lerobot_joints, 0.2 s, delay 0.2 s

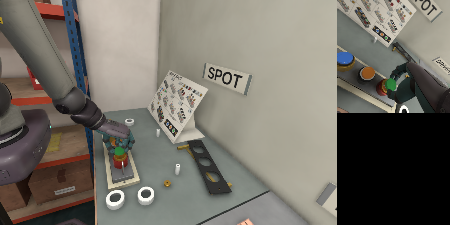R joints 46 25 41 149 18 -28 -32, 365 -4 100, 2 0 -100, 100 0 2, 29, tips 15 23 124, 24 68 125, 7 68 126, -11 43 56, -22 42 51. Torso joints 702. Base. Camera 320 -479 472, 40 81 -43, 91 -40 7
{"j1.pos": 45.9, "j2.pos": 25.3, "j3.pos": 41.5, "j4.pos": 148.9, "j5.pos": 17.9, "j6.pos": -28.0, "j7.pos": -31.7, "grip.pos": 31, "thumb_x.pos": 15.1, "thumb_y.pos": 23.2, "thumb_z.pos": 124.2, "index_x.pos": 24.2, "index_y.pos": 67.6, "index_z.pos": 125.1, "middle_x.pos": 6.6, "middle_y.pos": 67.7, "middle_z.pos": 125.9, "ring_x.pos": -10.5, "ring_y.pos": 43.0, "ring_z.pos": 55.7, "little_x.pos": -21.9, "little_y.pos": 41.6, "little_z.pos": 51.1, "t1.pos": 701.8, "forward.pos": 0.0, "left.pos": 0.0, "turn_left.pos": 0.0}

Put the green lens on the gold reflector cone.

{"j1.pos": 44.2, "j2.pos": 31.1, "j3.pos": 39.0, "j4.pos": 148.4, "j5.pos": 16.6, "j6.pos": -32.8, "j7.pos": -33.1, "grip.pos": 15, "thumb_x.pos": 15.8, "thumb_y.pos": 36.6, "thumb_z.pos": 121.2, "index_x.pos": 23.2, "index_y.pos": 61.7, "index_z.pos": 123.5, "middle_x.pos": 6.4, "middle_y.pos": 59.8, "middle_z.pos": 123.5, "ring_x.pos": -10.8, "ring_y.pos": 43.3, "ring_z.pos": 55.2, "little_x.pos": -21.3, "little_y.pos": 41.2, "little_z.pos": 51.5, "t1.pos": 701.9, "forward.pos": -0.1, "left.pos": -0.1, "turn_left.pos": 0.0}
